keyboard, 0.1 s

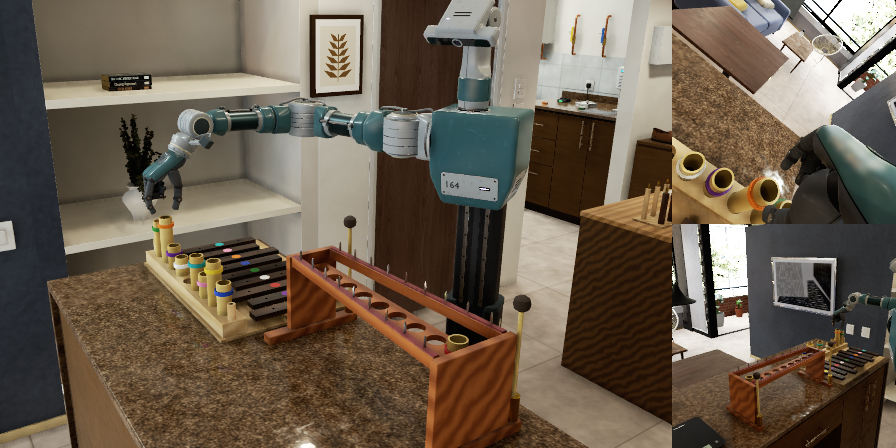R -426 478 1549, 0 100 0, -81 0 -59, 27, tips 15 17 125, 15 76 125, 6 43 74, -10 40 66, -21 39 59. Base. Camera 663, 0 32 95, 100 -1 0

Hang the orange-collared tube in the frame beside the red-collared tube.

> f7
